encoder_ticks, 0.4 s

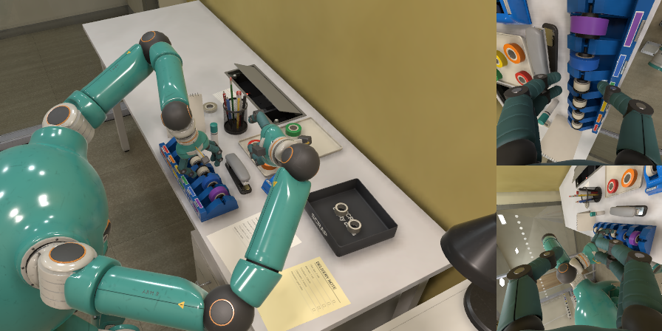R joints 112 62 -37 86 -47 72 -39, 542 -21 313, -11 91 -39, 3 -39 -92, 48, tips 0 -33 145, 12 32 147, -12 32 146. L joints 139 65 -83 130 -85 95 -71, 440 135 96, 26 19 -95, -93 -23 -30, 54, tips 0 36 145, 12 -35 147, -12 -34 147. Torso joints 275. Base. Camera 303 -826 985, 20 71 -68, 96 -27 0
3320,2748,1624,3024,1517,2871,1601,48,0,-33,145,12,32,147,-12,32,146,3627,2788,1105,3524,1080,3132,1236,54,0,36,145,12,-35,147,-12,-34,147,275,0,0,2048

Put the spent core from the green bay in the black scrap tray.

3320,2748,1624,3024,1517,2871,1600,48,0,-33,145,12,32,146,-12,31,147,3590,2918,1133,3637,1031,3068,1195,45,0,33,145,12,-31,147,-12,-31,147,275,0,0,2048
